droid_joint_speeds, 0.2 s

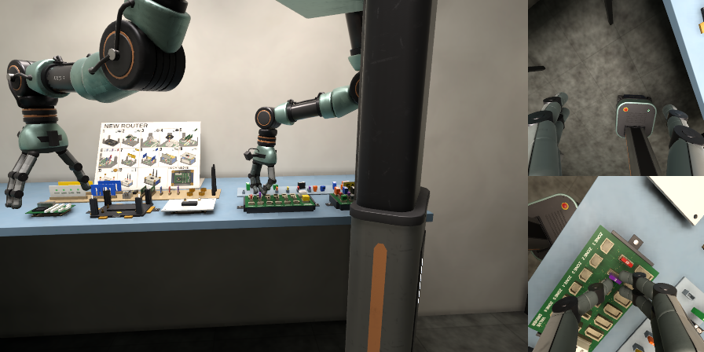R joints -19 13 98 15 -73 17, 330 -295 60, 10 5 -99, 96 -28 9, 7, tips 0 -13 146, 12 12 147, -12 11 146. L joints 24 0 69 0 -93 90, 545 238 155, 0 0 -100, 0 -100 0, 126, tips 0 75 145, 12 -74 147, -12 -74 147. Torso joints 937. Base. Camera -186 606 334, 48 -85 -21, -87 -49 -1

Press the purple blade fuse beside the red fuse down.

[0.01, -0.02, 0.01, -0.04, -0.02, 0.01, 0.94, 0.000, 0.000, 0.000, 0.000, 0.000, 0.000, 0.000, 0.000, 0.000, 0.00, 0.00, 0.00, 0.00, 0.00, 0.00, 0.00, 0.000, 0.000, 0.000, 0.000, 0.000, 0.000, 0.000, 0.000, 0.000, 0.000, 0.000, 0.000, 0.00]
